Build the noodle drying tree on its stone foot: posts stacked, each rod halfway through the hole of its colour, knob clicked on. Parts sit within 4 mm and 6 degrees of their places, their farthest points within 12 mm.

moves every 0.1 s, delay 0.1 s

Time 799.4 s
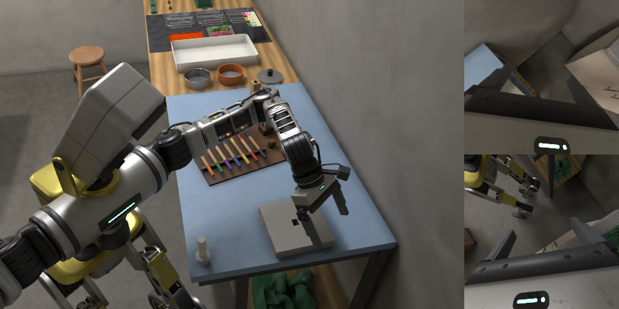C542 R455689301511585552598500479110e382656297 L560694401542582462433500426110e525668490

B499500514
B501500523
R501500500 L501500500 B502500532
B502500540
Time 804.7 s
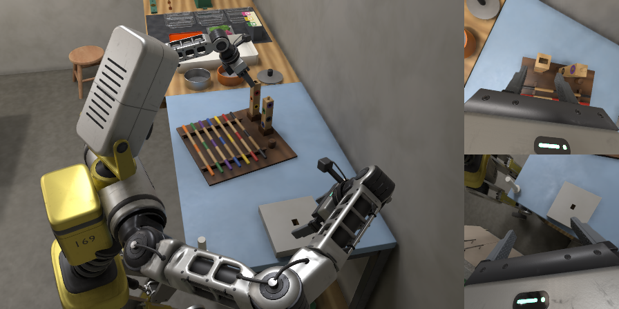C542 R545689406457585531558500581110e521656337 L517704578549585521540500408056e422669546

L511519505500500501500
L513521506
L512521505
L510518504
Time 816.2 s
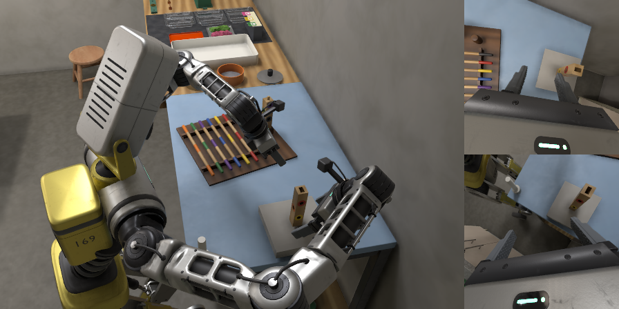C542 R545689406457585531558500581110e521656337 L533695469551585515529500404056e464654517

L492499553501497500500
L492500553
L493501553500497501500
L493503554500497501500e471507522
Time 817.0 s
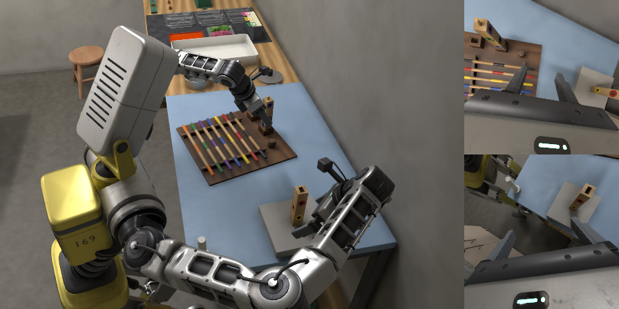C542 R545689406457585531558500581110e521656337 L527696515549585519537500407056e440660538

L495507553501497500500
L497507553500497500500
L498509552500497500500e485506506
L500512549
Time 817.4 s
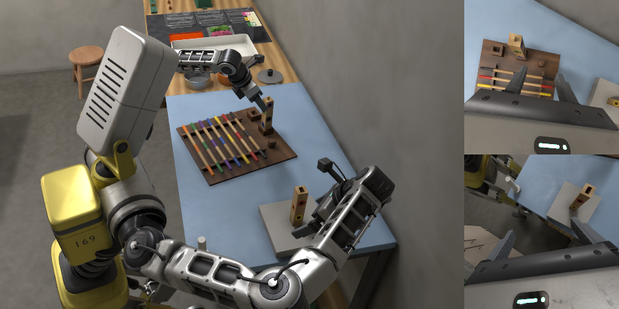C542 R545689406457585531558500581110e521656337 L525699537548585521540500409056e431665543

L501514543500498500500
L503515534500498500500
L504513523
L504509512
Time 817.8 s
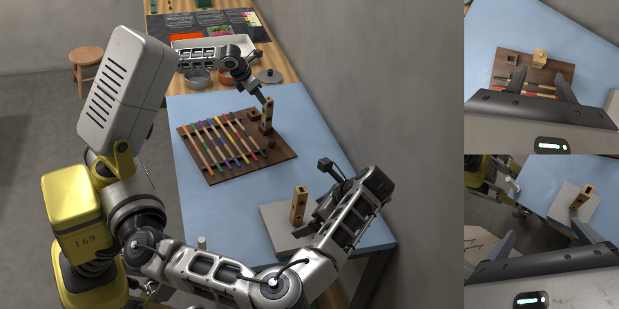C542 R545689406457585531558500581110e521656337 L526705554547585523543500410056e428668544

L503505504
hold
L501501500500499500500
hold
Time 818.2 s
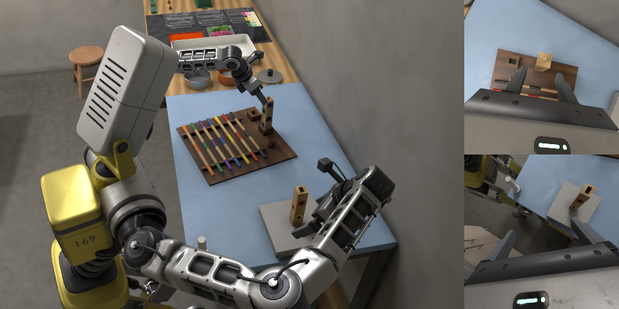C542 R545689406457585531558500581110e521656337 L527707556547585523543501410056e429670544

hold
L502503500
L505508501
L509514503500500499500
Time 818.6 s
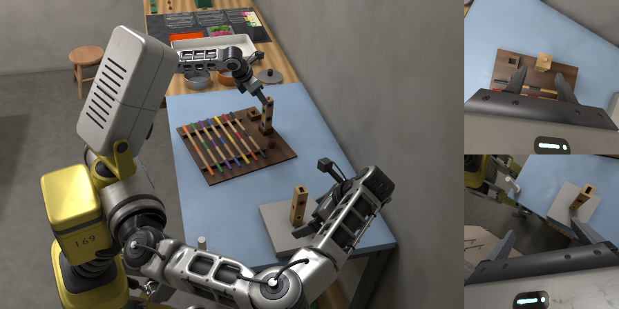C542 R545689406457585531558500581110e521656337 L527708556547585523543501410056e429670544

L511519505
L513522506
L513522505
L511519504
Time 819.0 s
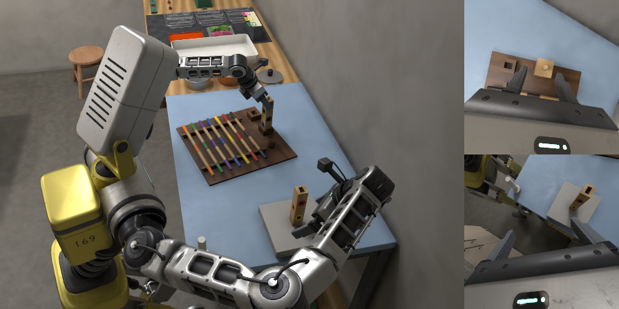C542 R545689406457585531558500581110e521656337 L532716558548585523543500410056e433673543

L509515504e507504497
L505510503e504501498
L503505502
hold
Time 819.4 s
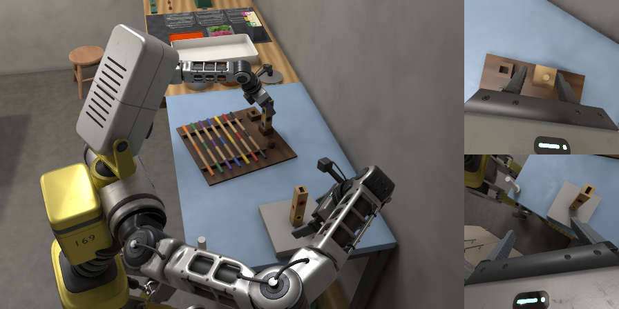C542 R545689406457585531558500581110e521656337 L535722560548585523543500410056e437675542

L501499500
hold
L500500500500500500460
L500500500500500500460
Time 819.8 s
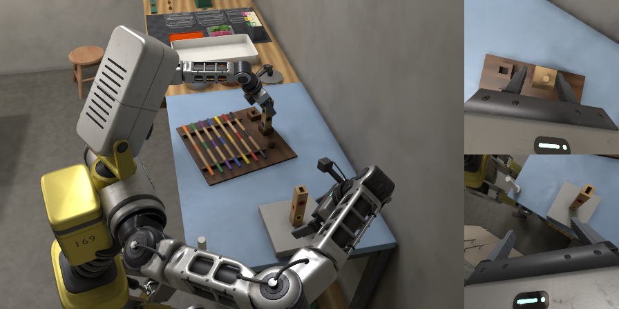C542 R545689406457585531558500581110e521656337 L536722560548585523543500410051e437675542

L500500500500500500465
hold
L500498500
L500494500
L500486500
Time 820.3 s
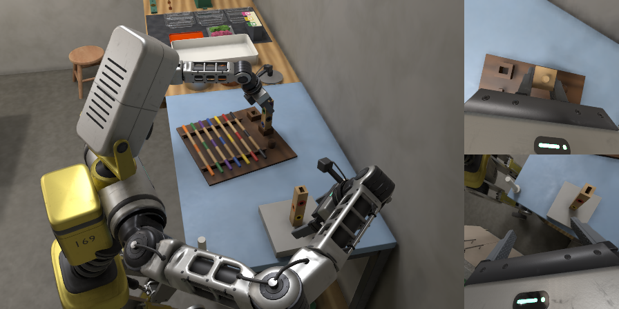C542 R545689406457585531558500581110e521656337 L536722560548585523543500410029e437675542

L500477500
L500475499
L500479499
L500488500
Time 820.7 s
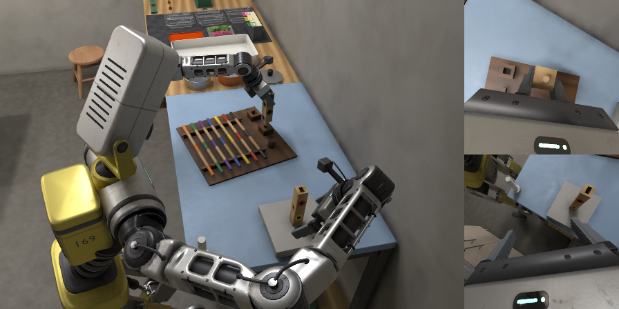C542 R545689406457585531558500581110e521656337 L536713559548585523543500410029e437672541

L499495500
hold
L500499500
hold
L501497499500501500500
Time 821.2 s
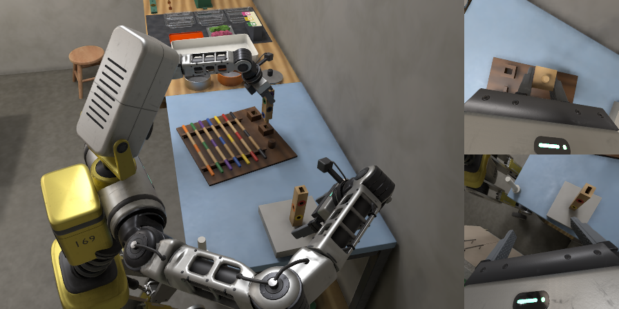C542 R545689406457585531558500581110e521656337 L535711560548585523543500410029e437671541

L501493496
L501486488500501500500
L502479479500501500500
L504474469500502500500e504486496
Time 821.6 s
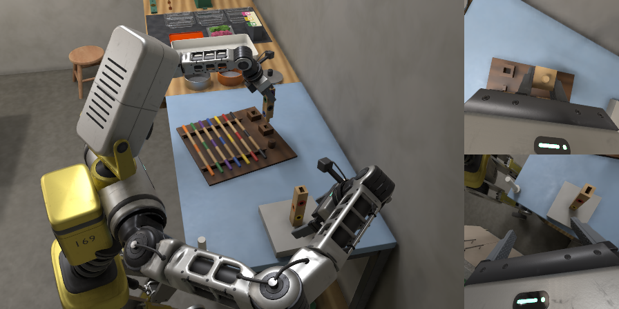C542 R545689406457585531558500581110e521656337 L536707556548585523542500409029e438670541

L505473460500503500500e507483494
L506474453e510484492
L506477451500502500500e514485490
L506478450500503500500
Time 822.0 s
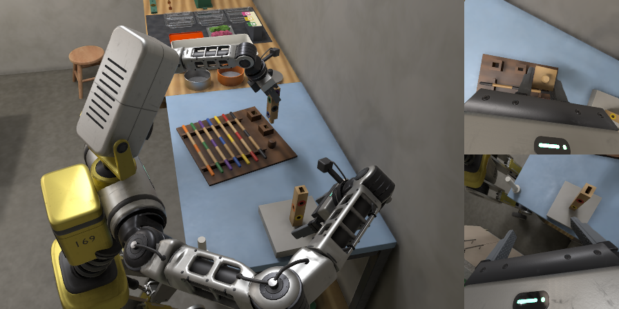C542 R545689406457585531558500581110e521656337 L538695539549585521540500408029e441664539

L506481449500503500500
L506482448500503500500
L507483448500503500500
L507483448500503500500e519486481
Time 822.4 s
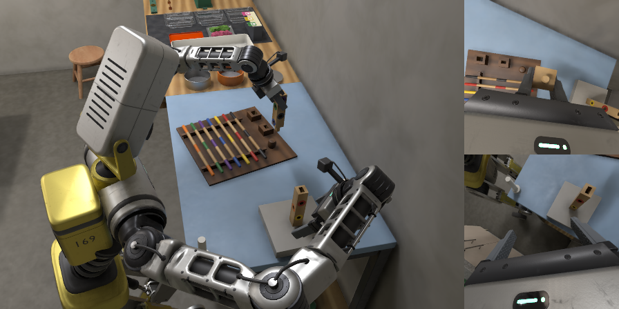C542 R545689406457585531558500581110e521656337 L541687517550585519536500407029e447658534

L506485448500503500500e520484478
L506486448499503500500e520485476
L506487448499503500500e521487474
L507487447500503500500e521488471
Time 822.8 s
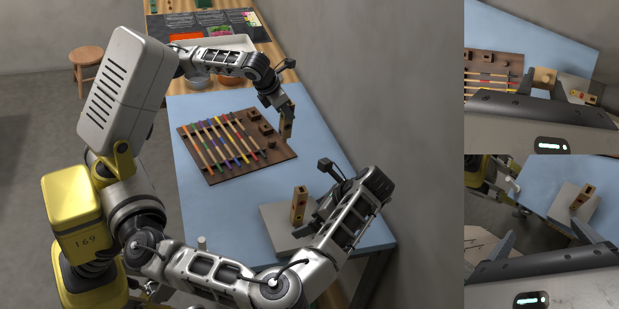C542 R545689406457585531558500581110e521656337 L544681495550585517532500405029e456652525

L507488447500502500500e521488468
L507489446500502500500
L506490446500503500500
L506493447500503500500
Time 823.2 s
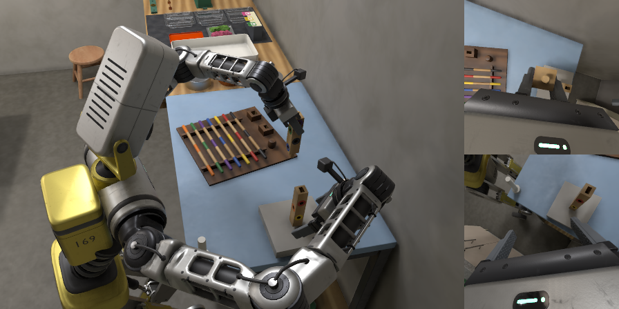C542 R545689406457585531558500581110e521656337 L547676472551585515528501404029e465647511

L506495448499503499500
L506500453e513496465
L505506462500502500500e510498471
L503509473
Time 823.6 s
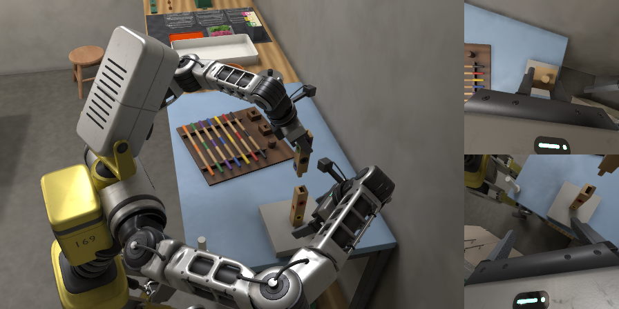C542 R545689406457585531558500581110e521656337 L550675451551585513525500403029e472645496

L502510485
L501509494
L500506499500501500500
L500503500
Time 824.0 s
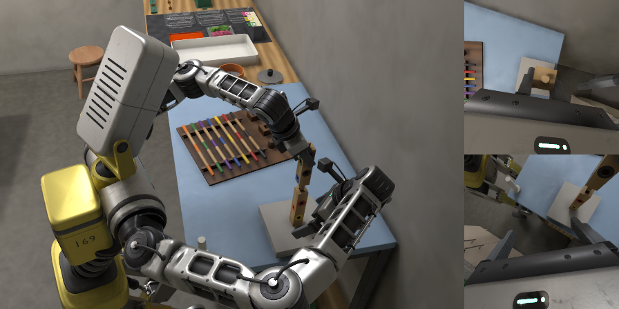C542 R545689406457585531558500581110e521656337 L551679445551585513524500403029e474646490

hold
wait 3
L501501500
L501502500
L501504500
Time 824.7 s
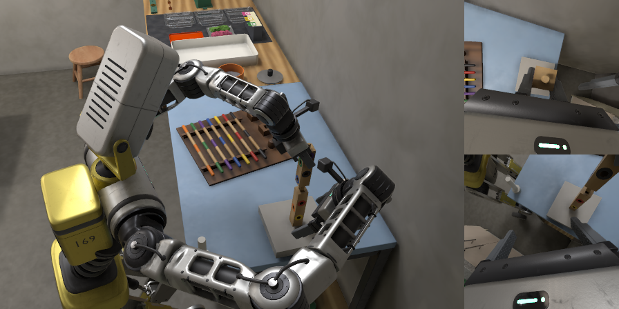C542 R545689406457585531558500581110e521656337 L551680445551585513523500403029e474647491

L501504500
L501505501
L500506500500499500500
L500506500
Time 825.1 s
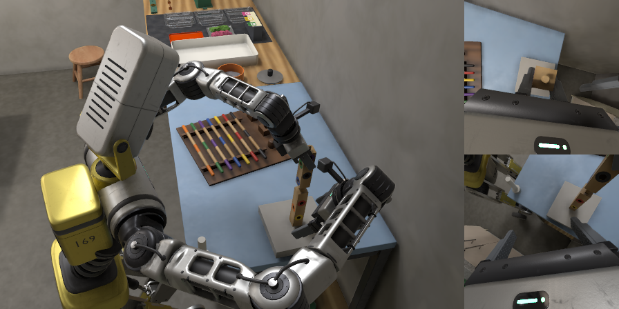C542 R545689406457585531558500581110e521656337 L551682445551585513523500403029e475648491

L500506500
L500506500
L500507501
L500507501
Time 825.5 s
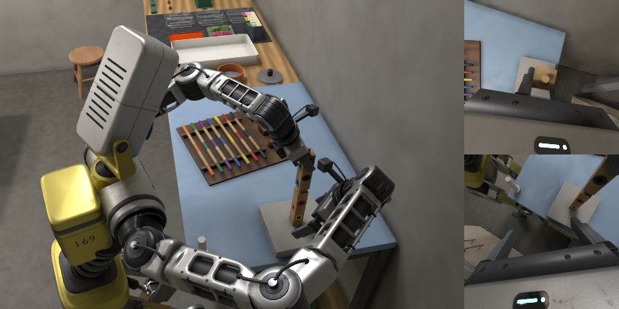C542 R545689406457585531558500581110e521656337 L551684445552585513524500403029e475649491

L500508500
L500507500
L500507500
L501507501
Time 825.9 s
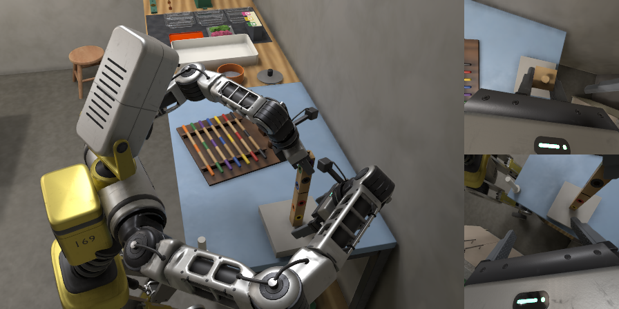C542 R545689406457585531558500581110e521656337 L551686445552585513524500403029e475650492

L501508501
L501509501
L501512501
L502514501
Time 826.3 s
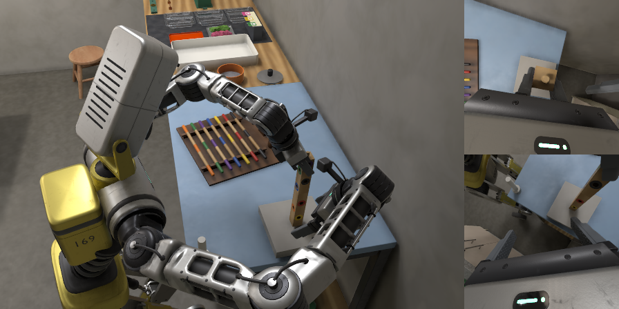C542 R545689406457585531558500581110e521656337 L551687445552585513524500403029e476650492

L502516501
L503519501
L503521501
L503523501
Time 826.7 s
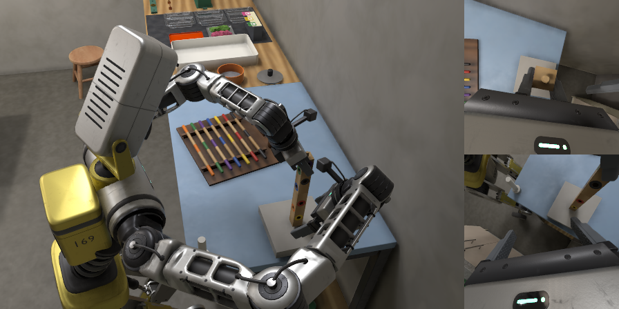C542 R545689406457585531558500581110e521656337 L551687445552584513524500403029e476651492

L503525501
L503502501500500501500
hold
hold
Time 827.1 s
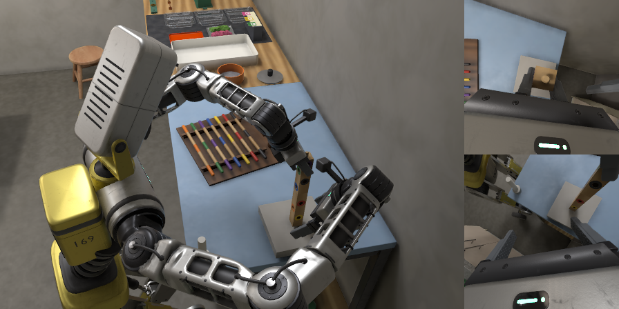C542 R545689406457585531558500581110e520656337 L551687445552584513524500403029e476651492

hold
hold
hold
L500500500
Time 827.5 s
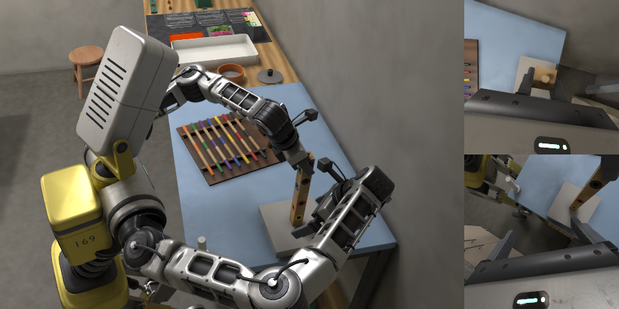C542 R545689406457585531558500581110e521656337 L551687445552585513524500403029e476651492

hold
R500501500
hold
L500500500500500500524
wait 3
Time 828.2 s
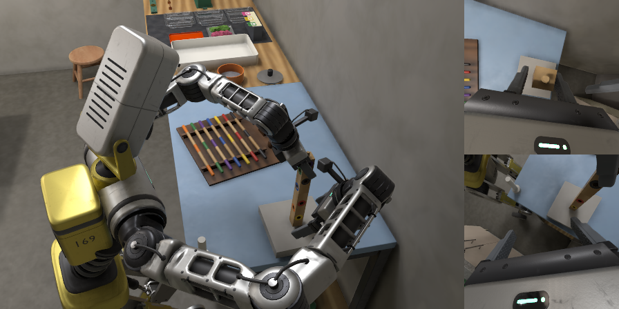C542 R545689406457585531558500581110e521656337 L551687445552585513524500403053e476651492

hold
L498497500
L494491499
L488482498
L484474497500500501500
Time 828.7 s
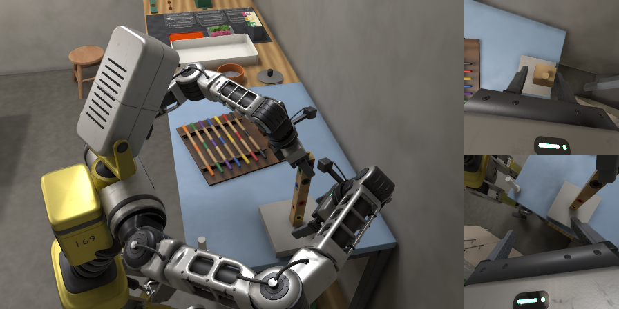C542 R545689406457585531558500581110e521656337 L549684445552585513524500403053e475650492

L480468498500501501500
L477468502500503501470
L475475512500506501500
L475485523499509502500
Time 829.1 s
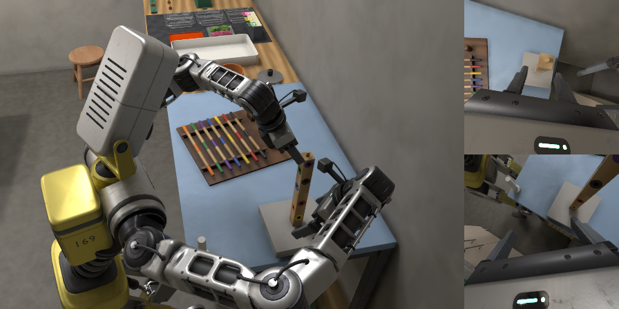C542 R545689406457585531558500581110e520656337 L540671445551585511521500402038e472644494

L475499534499512504500e481504543
L477509542500514504500
L478516546500515504500
L479520547500515505500
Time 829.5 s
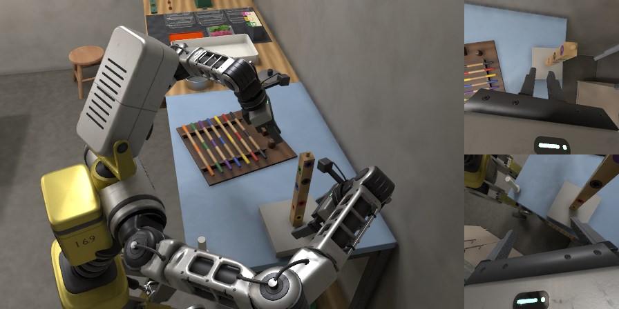C542 R545689406457585531558500581110e521656337 L530671460549587501503500400023e464645511

L481523547500515505500
L482524546500515504500e470524537
L482524546501515504500
L481524546501515504500
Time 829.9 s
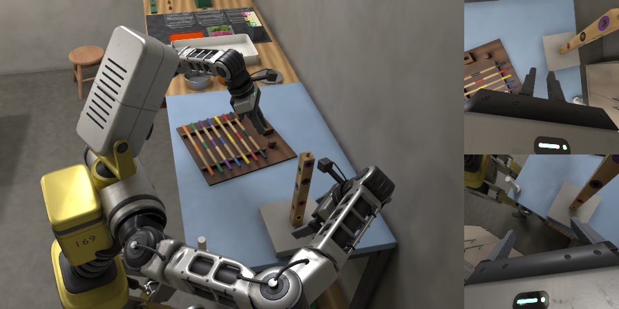C542 R545689406457585531558500581110e520656337 L522681480542590491481499402023e452656530

L482525546501515504500
L482526547502515504500
L482527546502515504500
L483527546502515504500
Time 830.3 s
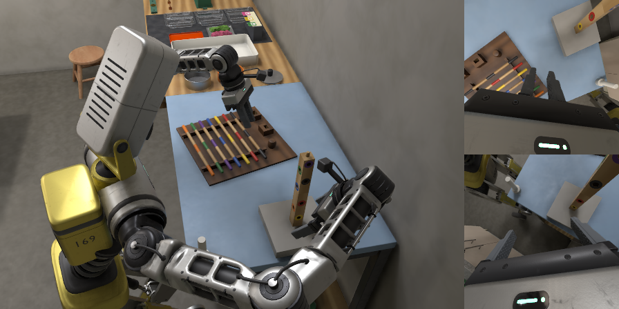C542 R545689406457585531558500581110e520656337 L514692500534593484460500409023e438666541

L483527546502515504500e474514510
R500499501500500500460 L483527546502516503500e475511508
R500495505500500500460 L483528546503516503500e478510506
R501489511500500500460 L484529546503515503500
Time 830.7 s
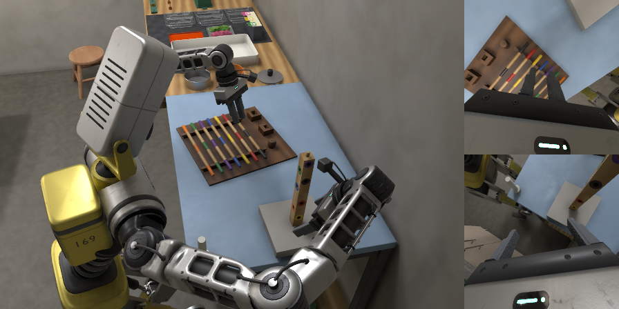C542 R545689406457585531558500581083e521656337 L506703519526594480440499420023e426673545

R502480521500500500460 L484529546503515503500
R502473529 L484530546503516503500
R502468538 L484531545503516502500
R502466543e506478542 L485532544504515502500
